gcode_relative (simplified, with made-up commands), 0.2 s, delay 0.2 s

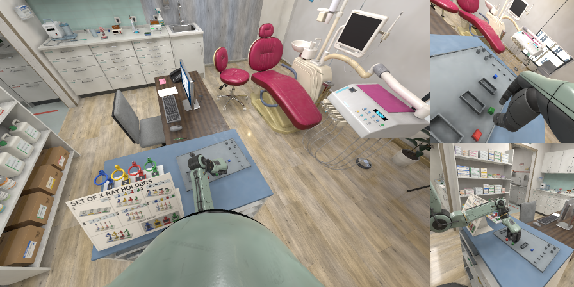R 571 3 56, 0 -1 -100, 54 -84 0, 13, tips 19 33 149, 20 78 151, 8 53 90, -14 48 80. Base. Camera 106 2 895, 64 2 -77, 3 -100 0

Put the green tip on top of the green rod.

G91 G1 X2.8 Y2.1 Z-2.9 A0.0 B0.0 C-0.5 S12.9
